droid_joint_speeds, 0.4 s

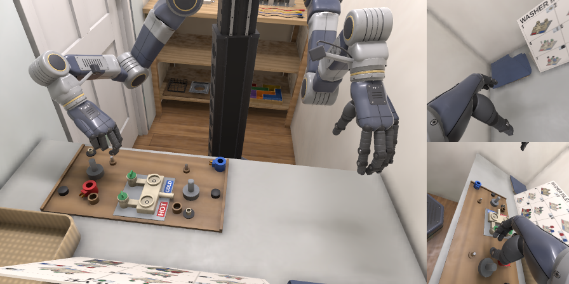R joints 91 39 -48 87 70 -107 -75, 346 -450 107, 1 1 -100, 63 78 1, 22, tips 15 28 124, 24 66 125, 6 66 125, -10 40 65, -22 40 58. L joints -14 51 -2 89 -7 -103 11, 581 80 257, 2 -1 -100, -100 2 -2, 96, tips 15 12 123, 21 -106 124, 4 -106 125, -13 -107 122, -28 -104 102. Torso joints 602. Base. Camera 965 -286 657, -73 15 -67, 17 99 4

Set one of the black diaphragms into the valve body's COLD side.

[0.47, -0.12, 0.20, -0.08, -0.20, -0.03, -0.17, 0.76, 0.000, 0.000, 0.000, 0.000, 0.000, 0.000, 0.000, 0.000, 0.000, 0.000, 0.000, 0.000, 0.002, -0.003, 0.003, 0.00, 0.00, 0.00, 0.00, 0.00, 0.00, 0.00, 0.00, 0.000, 0.000, 0.000, 0.000, 0.000, 0.000, 0.000, 0.000, 0.000, 0.000, 0.000, 0.000, 0.000, 0.000, 0.000, 0.000, 0.000, 0.000, 0.000]
